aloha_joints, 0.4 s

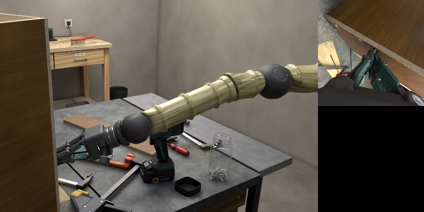R joints 93 14 38 24 68 20 -23, 1254 -417 1069, 88 -30 -35, 39 6 92, 2. Torso joints 707. Camera 1411 517 1551, -42 -84 -33, -90 43 4
[1.624, 0.252, 0.668, 0.415, 1.188, 0.340, -0.407, 0.01, 0.707]

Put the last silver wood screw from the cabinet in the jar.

[1.614, 0.241, 0.687, 0.377, 1.281, 0.346, -0.651, 0.00, 0.707]
